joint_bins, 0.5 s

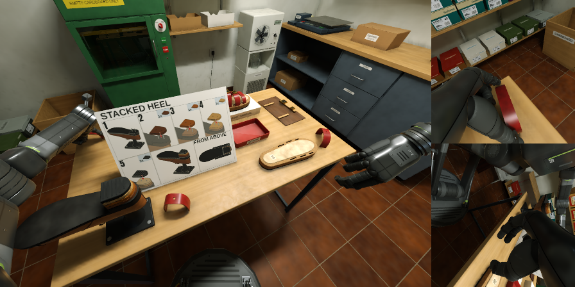R joints 78 91 -73 109 135 -86 -121, 318 -354 175, 32 27 -91, -63 78 0, 39, tips 15 20 125, 24 73 125, 6 74 125, -10 40 66, -21 39 60. L joints 68 48 -71 53 33 -72 123, 610 578 24, 41 8 -91, 18 -98 0, 71, tips 15 12 123, 15 -105 124, 6 -44 75, -10 -40 66, -22 -39 60. Torso joints 285. Base. Head 0 46. Camera 94 0 554, 66 0 -75, 0 -100 0

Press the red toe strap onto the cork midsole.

128 128 128 128 128 128 128 102 128 128 128 128 128 128 128 128 128 128 128 128 128 128 128 128 128 128 128 128 128 128 117 128 118 129 128 139 129 128 128 128 128 128 128 128 128 128 128 128 128 128 128 128
